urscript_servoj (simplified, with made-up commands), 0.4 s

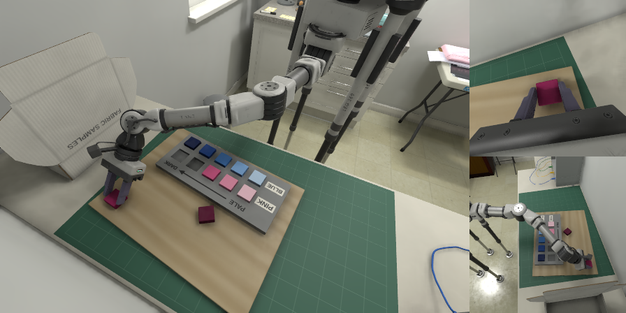R joints -13 92 99 53 121 62 -65, 1040 -123 35, 65 16 -74, 23 -97 -1, 43. Torso joints 611. Base. Camera 1041 312 587, -49 -42 -76, -69 72 6
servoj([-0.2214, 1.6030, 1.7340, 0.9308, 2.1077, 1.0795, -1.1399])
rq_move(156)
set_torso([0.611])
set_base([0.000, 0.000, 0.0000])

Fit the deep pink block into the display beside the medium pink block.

servoj([-0.2732, 1.6505, 1.7166, 1.0330, 2.0937, 1.1302, -1.1632])
rq_move(178)
set_base([0.000, 0.000, 0.0002])
